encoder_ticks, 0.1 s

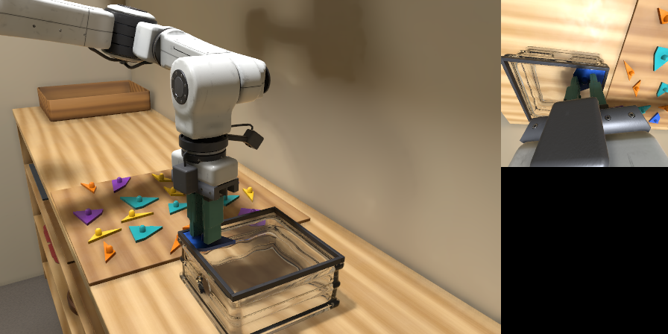R joints -23 79 99 107 -78 -84 79, 677 -223 103, -1 0 -100, -27 96 0, 21. Torso joints 441. Base. Camera 422 -757 440, 49 79 -37, 85 -52 2
1790,2952,3178,3261,1166,1092,2947,21,441,0,0,2048

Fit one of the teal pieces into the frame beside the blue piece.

1777,2975,3174,3275,1144,1092,2950,22,441,0,0,2048
